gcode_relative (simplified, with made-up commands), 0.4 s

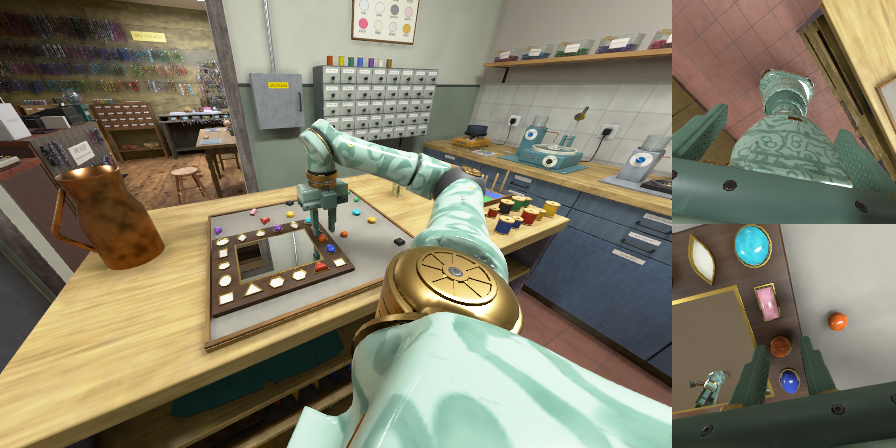R 302 -514 1117, 0 0 -100, -67 -74 0, 32. L 337 90 1392, 0 0 -100, 0 -100 0, 110. Base. Head -68 32. Camera 91 -83 1425, 33 -79 -52, -92 -38 0

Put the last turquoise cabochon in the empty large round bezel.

T1 G91 G1 X-10.9 Y-71.2 Z9.5 A0.0 B0.1 C-0.5 S40.0
